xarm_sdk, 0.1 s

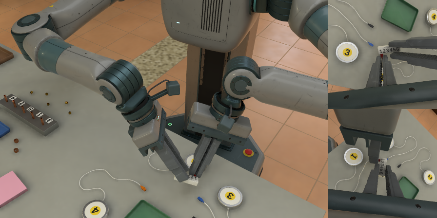R 578 167 72, -7 51 -86, 89 42 17, 17. L 543 188 52, 26 -20 -94, 34 -89 29, 5. Camera 1044 373 704, -66 -36 -66, -47 88 -1
right.set_servo_cartesian([578.1, 166.6, 71.8, 168.8, -29.0, 120.5])
right.set_gripper_position(114)
left.set_servo_cartesian([542.7, 187.9, 51.8, 163.1, -9.4, 23.7])
left.set_gripper_position(31)

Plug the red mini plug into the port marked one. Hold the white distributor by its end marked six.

right.set_servo_cartesian([576.4, 165.9, 71.6, 169.3, -29.0, 120.6])
right.set_gripper_position(0)
left.set_servo_cartesian([550.0, 192.0, 53.6, 163.4, -11.3, 22.9])
left.set_gripper_position(0)
